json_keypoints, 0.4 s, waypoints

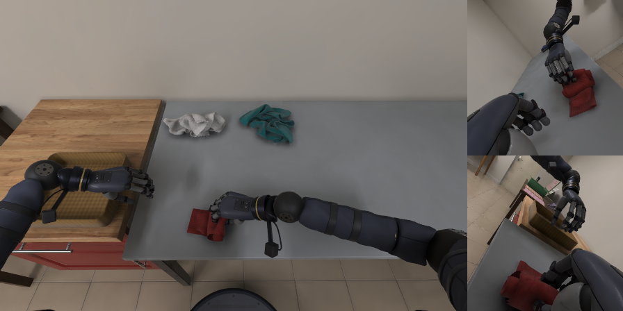R 368 35 851, 8 35 -93, 21 91 36, 12, tips 15 35 123, 21 61 125, 4 62 124, -13 58 122, -27 60 109. L 418 275 903, 7 -37 -93, -16 91 -38, 50, tips 15 -15 124, 21 -79 126, 4 -79 125, -12 -79 122, -28 -82 109. Base. Head 0 52. Camera 126 0 1477, 62 0 -79, 0 -100 0
{"right": {"points": [358.9, -6.6, 963.3, 365.0, 21.0, 845.6, 371.6, 49.9, 857.0], "thumb": [15.1, 34.9, 123.3], "index": [21.0, 61.1, 125.1], "middle": [3.6, 62.1, 124.3], "ring": [-12.9, 58.2, 121.6], "little": [-27.1, 59.5, 109.3]}, "left": {"points": [410.2, 319.1, 1014.0, 412.6, 306.6, 889.7, 423.8, 242.8, 916.0], "thumb": [15.2, -14.5, 123.9], "index": [21.0, -79.5, 125.7], "middle": [4.0, -79.5, 125.0], "ring": [-12.3, -79.4, 121.8], "little": [-27.9, -81.5, 109.3]}, "base": [0.0, 0.0, 0.000], "head": [0.002, 0.907]}

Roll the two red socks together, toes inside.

{"right": {"points": [364.9, 15.0, 980.6, 365.2, 16.7, 860.1, 369.8, 36.7, 862.2], "thumb": [16.2, 42.4, 120.8], "index": [20.4, 55.9, 123.2], "middle": [3.7, 60.5, 123.6], "ring": [-12.8, 57.3, 121.3], "little": [-27.1, 58.5, 109.3]}, "left": {"points": [409.9, 319.1, 1014.1, 412.4, 306.6, 889.7, 423.6, 242.8, 916.0], "thumb": [15.3, -14.5, 123.9], "index": [21.0, -79.7, 125.7], "middle": [3.8, -79.7, 125.2], "ring": [-12.2, -79.6, 121.8], "little": [-27.9, -81.7, 109.3]}}
